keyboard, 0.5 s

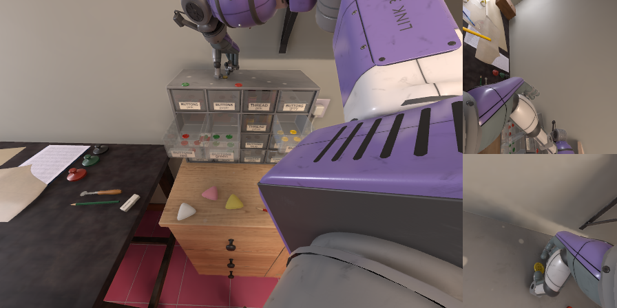R -21 165 580, 2 100 3, 53 -3 85, 17, tips 17 25 106, 17 69 107, 6 44 74, -10 40 66. L -243 -100 57, 46 -10 88, 82 -34 -46, 96, tips 15 12 123, 21 -106 124, 4 -106 125, -13 -107 122. Camera 498, 0 67 74, 100 0 0

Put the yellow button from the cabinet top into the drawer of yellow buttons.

R> f3 x7 thumb 0 5 0 index 0 -5 0
